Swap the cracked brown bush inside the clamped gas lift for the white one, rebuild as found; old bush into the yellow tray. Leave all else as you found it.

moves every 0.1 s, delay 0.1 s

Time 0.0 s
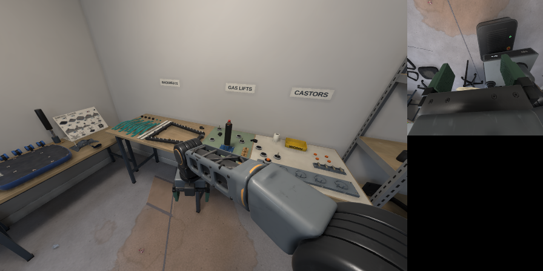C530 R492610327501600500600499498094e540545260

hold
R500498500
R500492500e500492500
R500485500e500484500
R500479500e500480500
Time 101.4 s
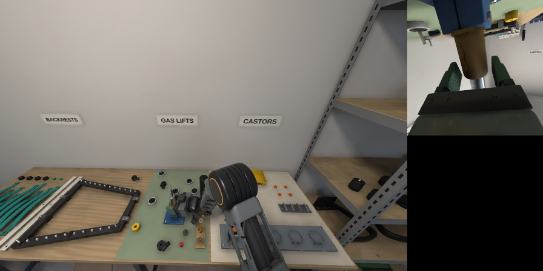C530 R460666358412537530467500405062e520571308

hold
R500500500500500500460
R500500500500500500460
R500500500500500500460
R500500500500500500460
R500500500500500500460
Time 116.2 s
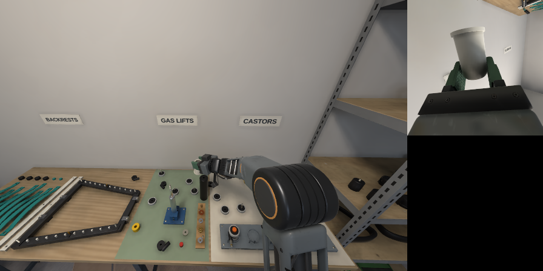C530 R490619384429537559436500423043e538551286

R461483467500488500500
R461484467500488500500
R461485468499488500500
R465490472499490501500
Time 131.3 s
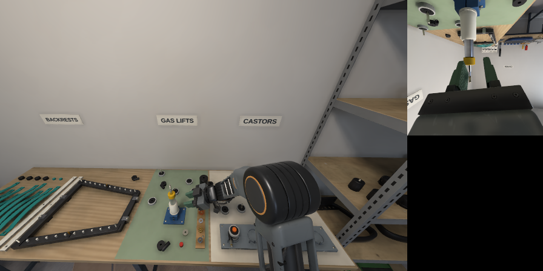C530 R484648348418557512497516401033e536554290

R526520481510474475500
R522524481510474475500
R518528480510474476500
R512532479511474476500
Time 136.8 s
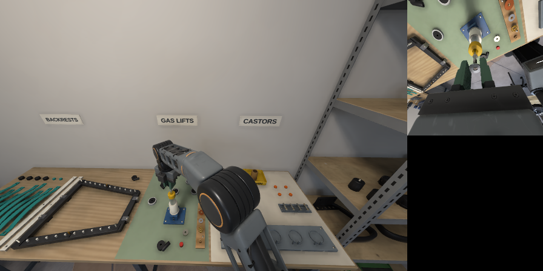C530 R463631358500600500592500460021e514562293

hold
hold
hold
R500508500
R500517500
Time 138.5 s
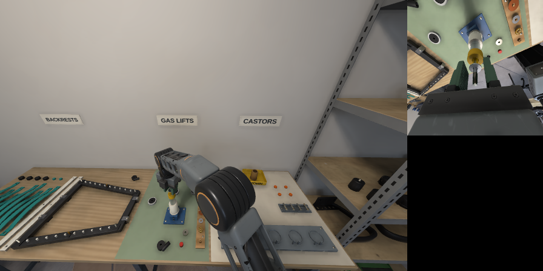C530 R463640358500600500592500460033e513563294

R502471499
R503467498
R510477494
R519494489
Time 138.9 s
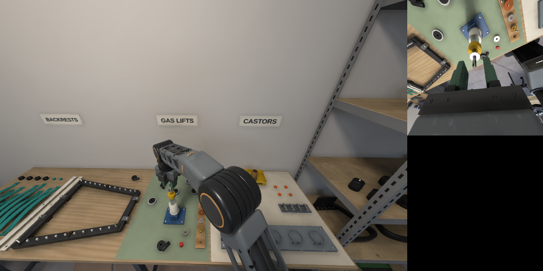C530 R463628357500600500592500460033e515561292

R529510484
R536520480
R538528479
R535534480
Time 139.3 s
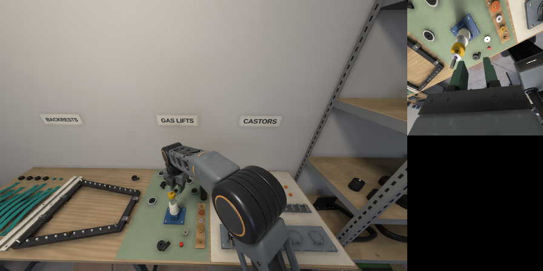C530 R475631351500600500592500460033e522554285

R531540482
R528543484
R525545486
R522546488
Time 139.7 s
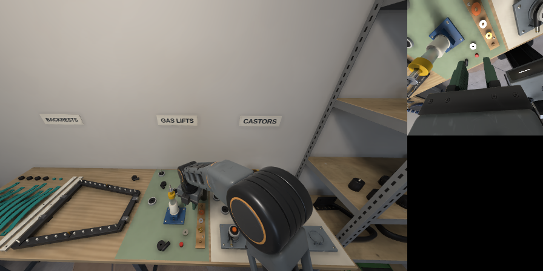C530 R489648342499600500592500460033e527552282

R517549490
R513550493
R509550495
R505547497
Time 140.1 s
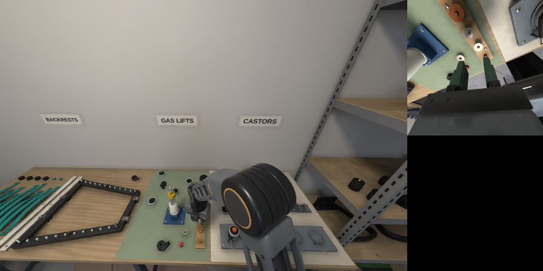C530 R497670338500600500592500460033e525556289

R502536499
R500524500
R500513500
R500506500
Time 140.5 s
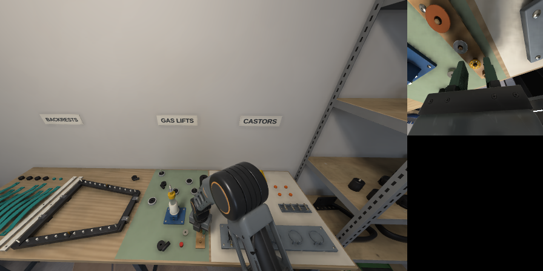C530 R499686337500600500592500460033e520563299

hold
hold
hold
R500500500500500500467
hold
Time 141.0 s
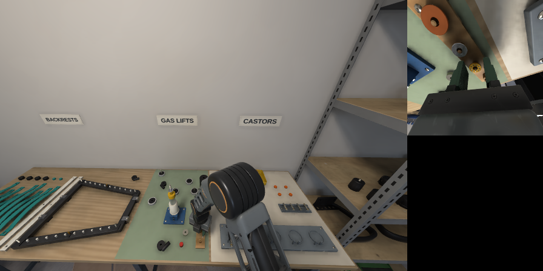C530 R499688337500600500592500460033e519564300

hold
hold
hold
hold
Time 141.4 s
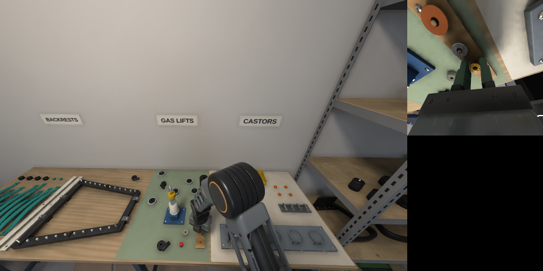C530 R499688337500600500592500460021e519564300

R500495500
R500486500
R498475501
R493464504
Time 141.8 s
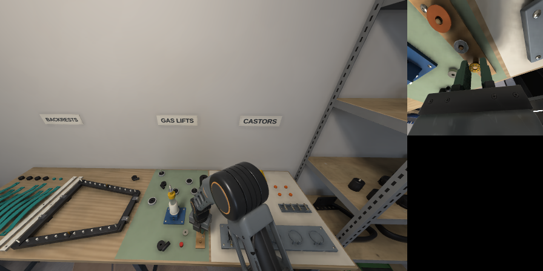C530 R499683337500600500592500460021e520563298

R487457507
R483455509
R480454511
R479454512
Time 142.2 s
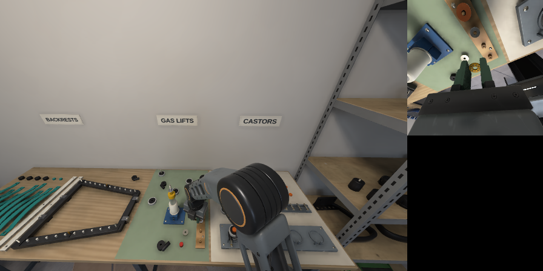C530 R492665341500600500592500460021e523556289

R478455512
R477457513
R475459515
R473461516
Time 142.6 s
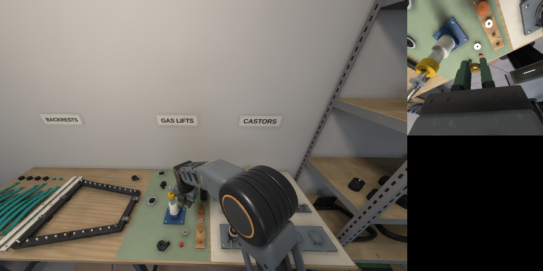C530 R482645346500600500592500460021e524554285

R471463517
R469466518
R471472517
R476481514
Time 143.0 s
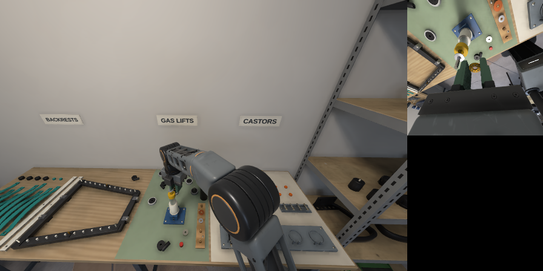C530 R469629354500600500592500460021e519556288

R483494510
R490506506
R496511502
R499507500
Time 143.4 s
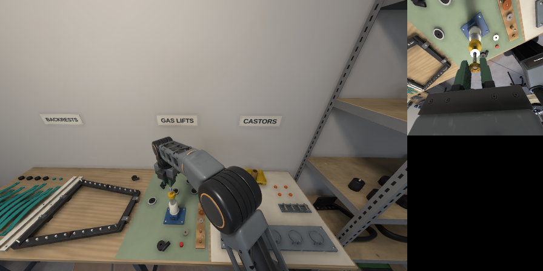C530 R463627358500600500592500460021e514561292

R500504500
hold
hold
hold
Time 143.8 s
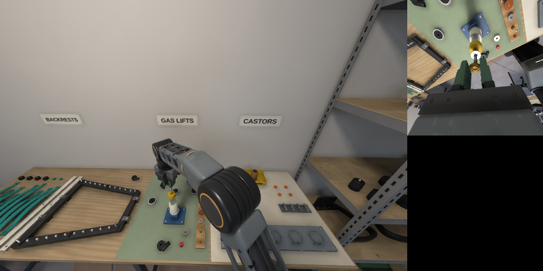C530 R463629358500600500592500460021e514561292

R501501500
R501503500
R501504500
R500503500
R500502500
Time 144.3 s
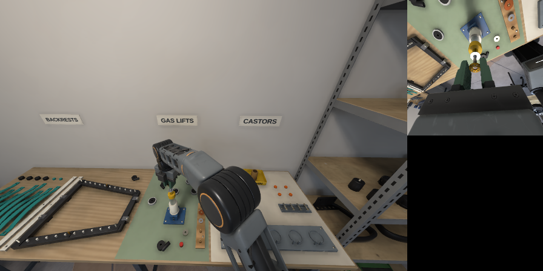C530 R463630358500600500592500460021e514561292

R500502500
hold
R500501500
hold
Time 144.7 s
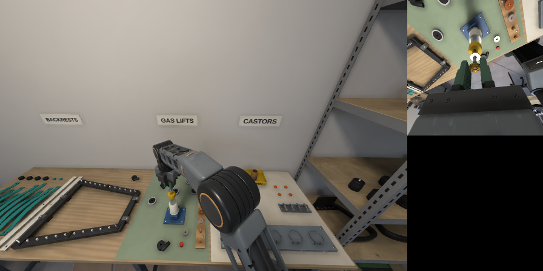C530 R463631358500600500592500460021e514562293

hold
hold
R500507500
R500515500
R500517500
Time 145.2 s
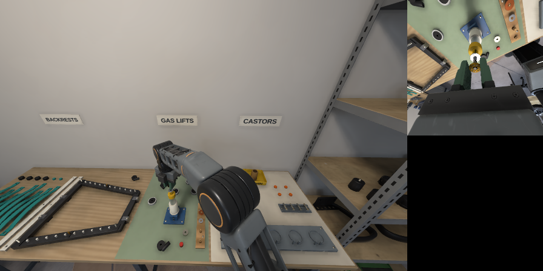C530 R463632358500600500592500460021e514562293

R500514500
R501509500
R500505500500500500512
R500502500
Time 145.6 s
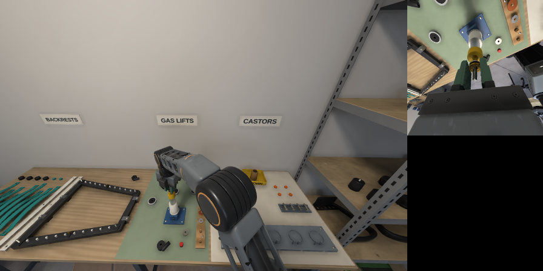C530 R463638358500600500592500460021e513563294

hold
hold
hold
hold
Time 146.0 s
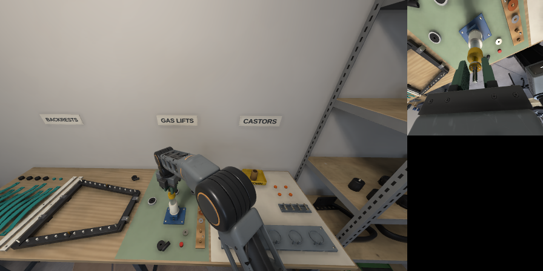C530 R463639358500600500592500460032e513563294

R500498500
R500491500
R501482500
R501472499
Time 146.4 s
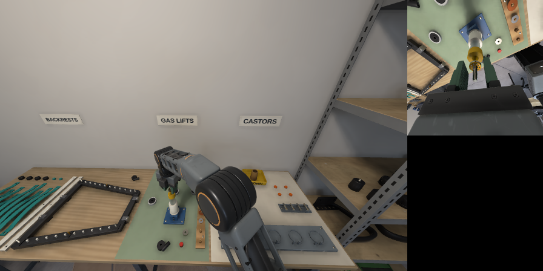C530 R463637358500600500592500460033e513563294

R503469499
R512480497
R521495494
R531511492
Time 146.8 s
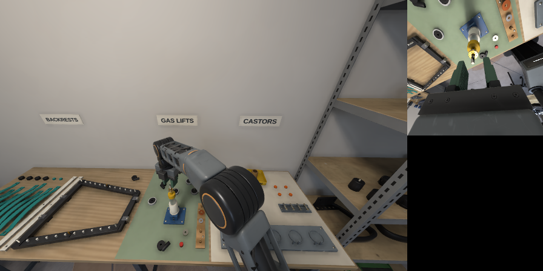C530 R465626357500600500592500460033e516560291

R538522490
R539531490
R535536491500500499500
R531541492
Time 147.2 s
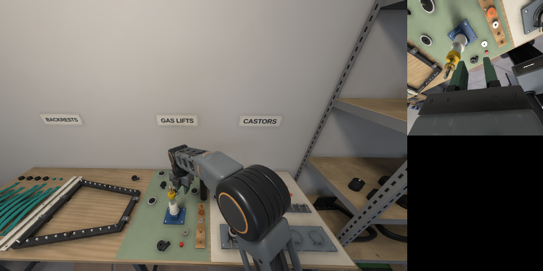C530 R480635353499600500592500460033e523554286

R527544493
R524546494
R520547495
R516548496
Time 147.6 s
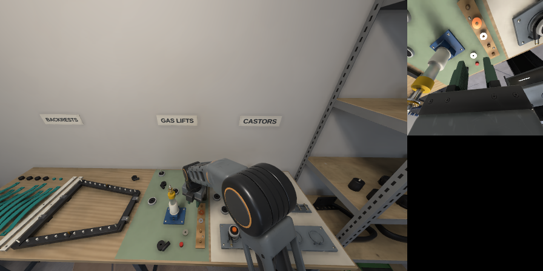C530 R493654350500600500592500460033e525555289

R513549497
R508549498
R505545499
R502534500
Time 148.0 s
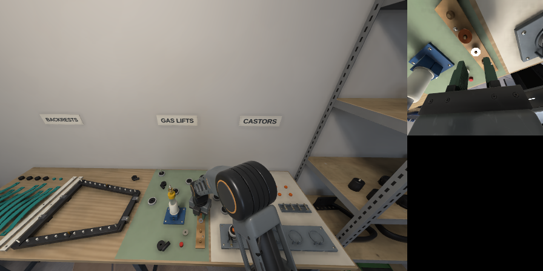C530 R498676348500600500592500460033e522562298

R500522500
R500511500
R500505500
R500502500
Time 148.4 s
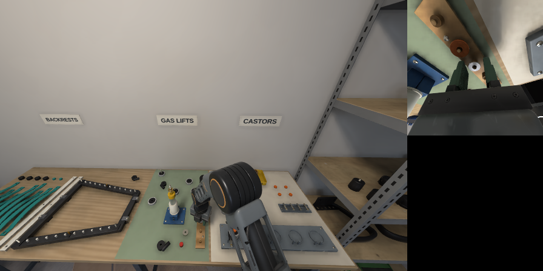C530 R499687348500600500592500460033e520567304

hold
hold
R500500500500500500467
hold
hold
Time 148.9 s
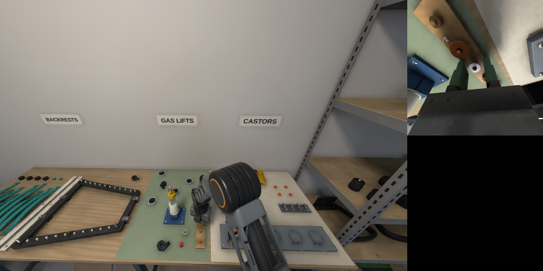C530 R499688348500600500592500460033e520568304

hold
hold
hold
R500498500
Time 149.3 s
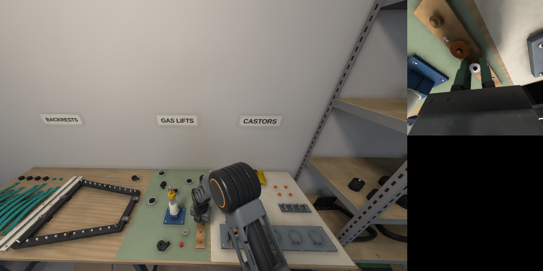C530 R499688348500600500592500460021e520568304

R500491500
R500481500
R499468500
R496458501
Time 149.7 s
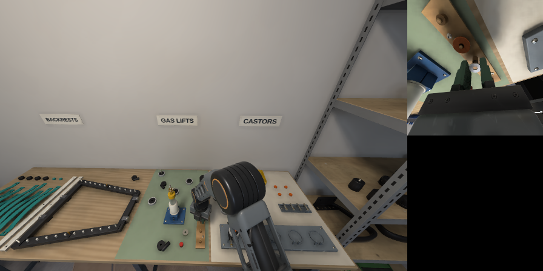C530 R499682348500600500592500460021e521565302

R492452502
R489451503
R485452504
R481453505
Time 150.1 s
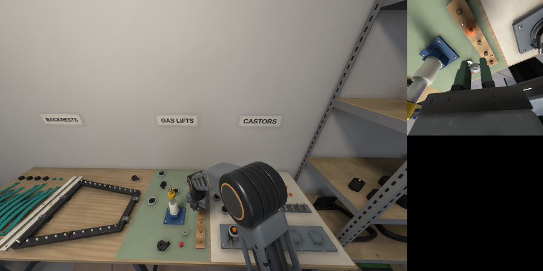C530 R495661349500600500592500460021e525557292

R478455506
R476456506
R472459507
R468462508
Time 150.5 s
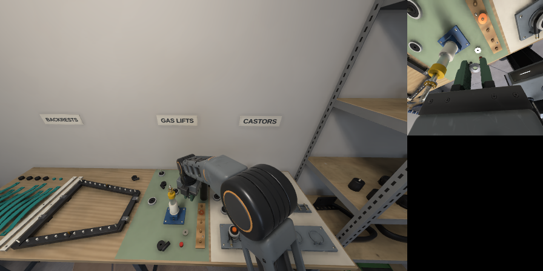C530 R485641352501600500592500460021e525554286

R465467510
R463471510
R466480509
R473491507
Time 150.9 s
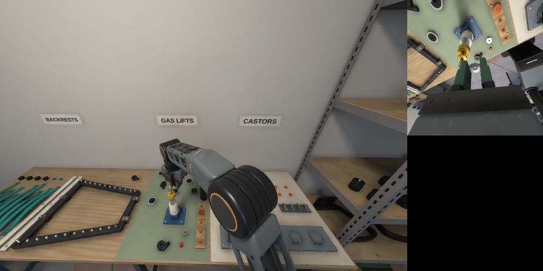C530 R469626356501600500592499460021e519557289

R483503505
R492510503
R497510501
R499506500
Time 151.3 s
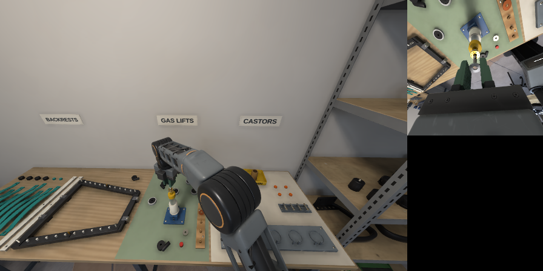C530 R463628358501600500592499460021e514561292

hold
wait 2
R501501500
R501503500
R501504500
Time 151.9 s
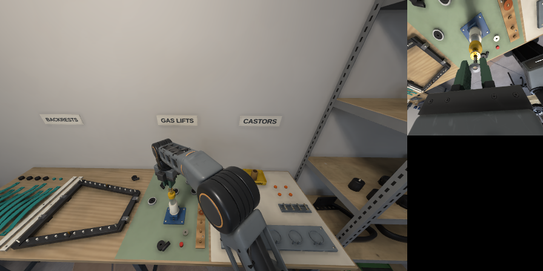C530 R463629358500600500592500460021e514562292

R501504500
R501503500
R500502500
hold
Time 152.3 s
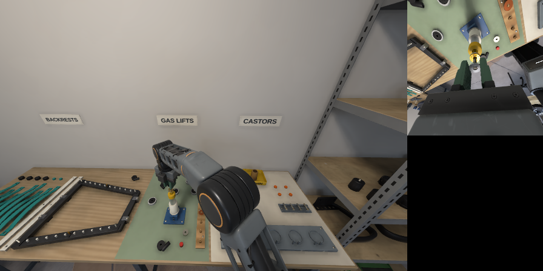C530 R463631358500600500592500460021e514562293

hold
R500500500
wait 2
R500507500
R500514500
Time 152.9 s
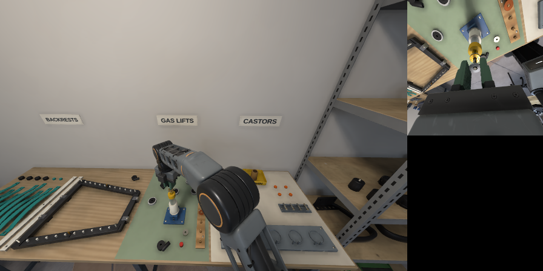C530 R463631358500600500592500460021e514562293

R500515500
R500512500
R500507500
R500504500500500500512
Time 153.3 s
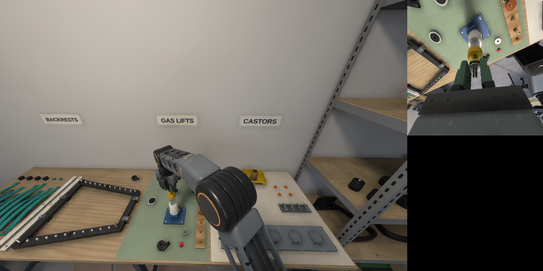C530 R463637358501600500592500460021e513563294

hold
hold
hold
hold
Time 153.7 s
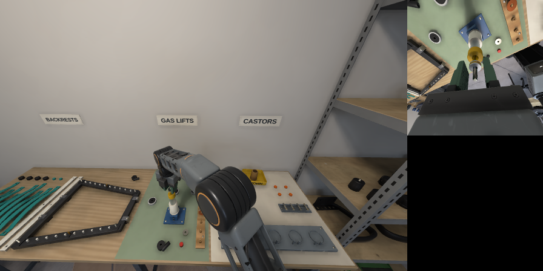C530 R463638358501600500592500460033e513563294

hold
R501499500
R501491500
R501481500
R502470501
R505466504500500500535
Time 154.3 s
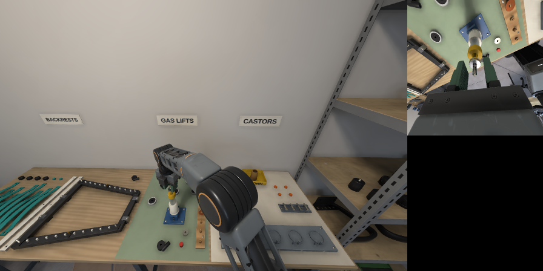C530 R463634358501600500592500460033e513562293

R516473512
R527484520
R536494527
R541502530
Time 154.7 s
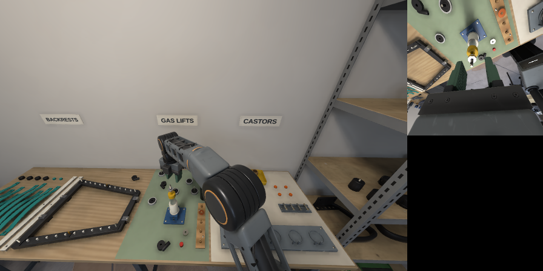C530 R470622363500600500592500460044e517561293

R542510531
R540516530
R537523528
R535529526
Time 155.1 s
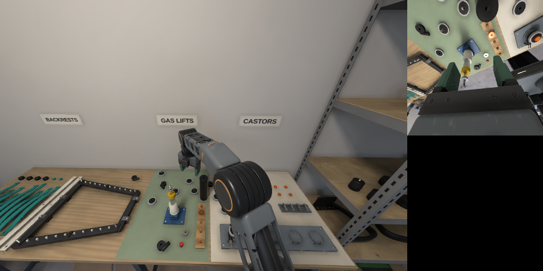C530 R487626376500600500592500460068e523563300

R531532523
R525533518
R515529511
R506522504
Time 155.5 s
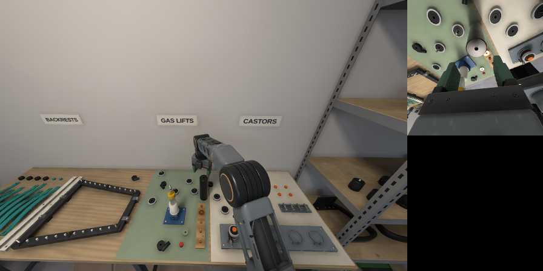C530 R501640386500600500592500460068e526569308

R501513501
R500506500
hold
hold
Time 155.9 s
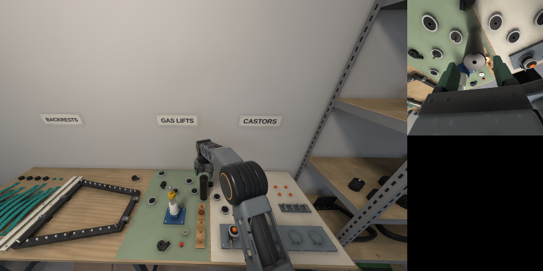C530 R503647387500600500592500460068e527571310

hold
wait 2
R499509500
R499519500
R499523501
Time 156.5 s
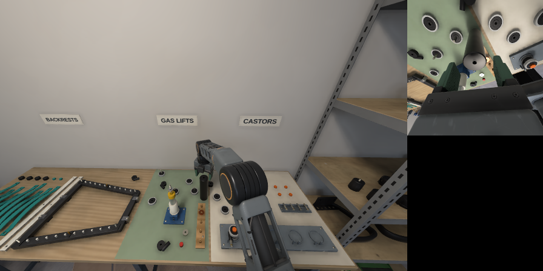C530 R502648387500600500592500460068e526571310

R500520500
R500513500
R500507500
hold
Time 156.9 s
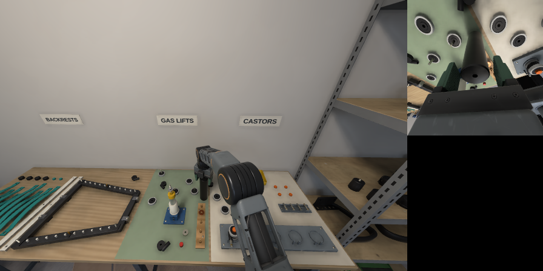C530 R502656387500600500592500460068e526574312

hold
R500499500500500500460
R500500500500500500460
R500500500500500500460
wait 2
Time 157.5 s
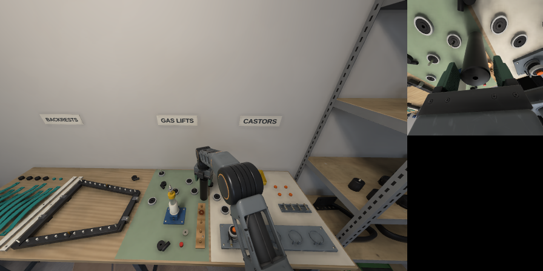C530 R502657387500600500592500460068e526574313

R500500500500500501460
R500500500500500501460
R500500500500500500490
R500498500500500500490
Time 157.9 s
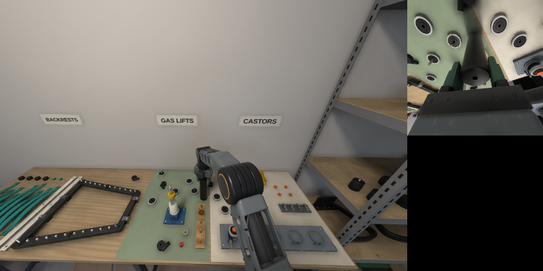C530 R502657387500600500592500460050e526574313

R500491500500500500490
R500480500
R496467497
R492457493
